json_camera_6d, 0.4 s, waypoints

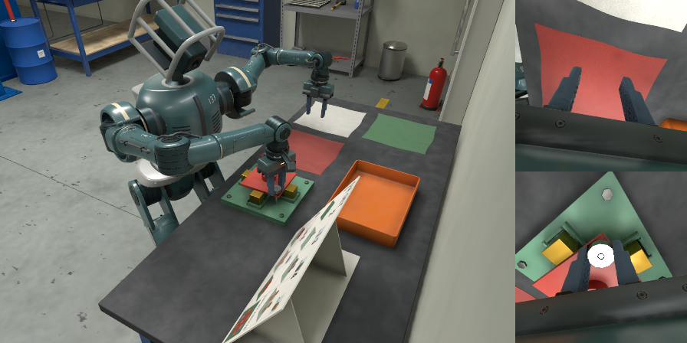R 57 53 1187, 1 82 58, -80 35 -49, 29. L 230 -233 1530, -3 85 53, 87 28 -40, 50. Base. Camera 819, -1 -81 -58
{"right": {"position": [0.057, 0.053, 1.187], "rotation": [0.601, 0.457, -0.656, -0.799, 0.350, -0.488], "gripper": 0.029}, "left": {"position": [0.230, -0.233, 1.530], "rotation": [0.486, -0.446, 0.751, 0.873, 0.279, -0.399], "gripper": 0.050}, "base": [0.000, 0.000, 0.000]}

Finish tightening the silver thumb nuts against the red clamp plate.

{"right": {"position": [0.058, 0.053, 1.187], "rotation": [0.475, 0.505, -0.720, -0.880, 0.285, -0.381], "gripper": 0.000}, "left": {"position": [0.230, -0.233, 1.530], "rotation": [0.486, -0.446, 0.751, 0.873, 0.279, -0.399], "gripper": 0.050}, "base": [0.000, 0.000, 0.000]}
